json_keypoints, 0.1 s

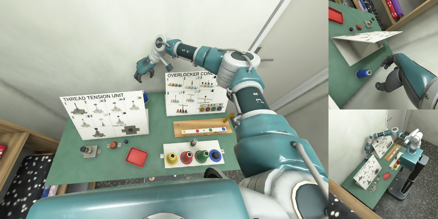R 629 57 249, 24 9 -97, -36 93 0, 52, tips 15 13 125, 24 80 126, 6 80 125, -10 40 66, -21 39 60. Base. Head -5 60. Camera 121 -8 756, 49 -4 -87, -9 -100 0
{"arm": {"points": [599.7, 46.1, 364.7, 641.4, 23.1, 248.9, 615.9, 90.5, 248.7], "thumb": [14.6, 13.2, 124.9], "index": [24.0, 80.3, 125.6], "middle": [6.4, 80.2, 125.4], "ring": [-9.8, 40.1, 65.6], "little": [-21.5, 38.6, 59.7]}, "base": [0.0, 0.0, 0.000], "head": [-0.087, 1.049]}

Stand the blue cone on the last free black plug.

{"arm": {"points": [606.4, 83.1, 322.5, 648.6, 52.9, 208.5, 637.6, 124.0, 208.3], "thumb": [14.6, 12.6, 124.9], "index": [24.0, 80.7, 125.6], "ring": [-9.8, 40.1, 65.8], "little": [-21.0, 38.7, 59.0]}, "head": [-0.086, 1.047]}
